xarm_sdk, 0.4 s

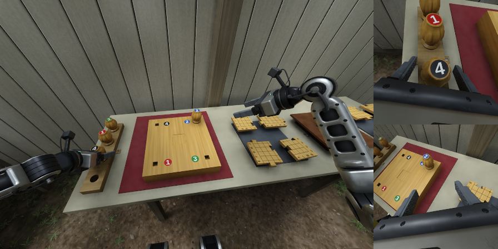R 493 -269 976, 55 50 -67, 67 -74 -1, 85. L 471 323 809, 70 -16 -70, -22 -98 0, 85. Base. Camera 122 -9 1267, 73 -8 -68, -11 -99 0
right.set_servo_cartesian([493.2, -269.1, 976.5, -179.6, -48.2, 41.6])
right.set_gripper_position(657)
left.set_servo_cartesian([470.9, 323.1, 809.3, 179.9, -45.9, -12.5])
left.set_gripper_position(658)
base.move(0.0, 0.0, 0.0)

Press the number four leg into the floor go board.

right.set_servo_cartesian([493.1, -269.1, 976.5, -179.6, -48.2, 41.6])
left.set_servo_cartesian([470.8, 322.9, 810.2, 180.5, -45.8, -13.0])
left.set_gripper_position(118)
base.move(-0.1, 0.0, 0.0)
